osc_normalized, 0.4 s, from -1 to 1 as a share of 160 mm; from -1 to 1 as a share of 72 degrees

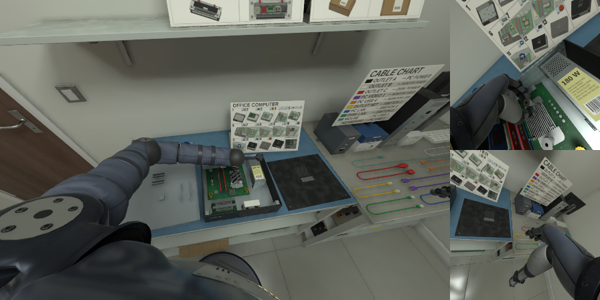R 409 -410 374, 0 0 -100, 100 0 0, 96, tips 15 -12 123, 21 106 124, 4 106 125, -13 107 122, -28 104 102. L 550 141 66, -7 -4 -100, -91 -42 8, 17, tips 16 -30 123, 23 -62 124, 5 -62 124, -11 -43 56, -22 -42 51. Base. Camera 120 27 727, 60 24 -76, 37 -93 0

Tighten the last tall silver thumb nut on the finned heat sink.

[0.000, 0.000, 0.000, 0.000, 0.000, 0.000, -1.00, 0.000, 0.000, 0.000, 0.000, 0.000, 0.000, 0.000, 0.000, 0.000, 0.000, 0.000, 0.000, 0.000, 0.000, 0.000, 0.000, 0.003, 0.001, -0.064, 0.048, 0.706, 0.62, 0.000, 0.000, 0.000, 0.000, 0.000, 0.000, 0.000, 0.000, 0.000, 0.000, 0.000, 0.000, 0.000, 0.000, 0.000, 0.000, 0.000, 0.000]
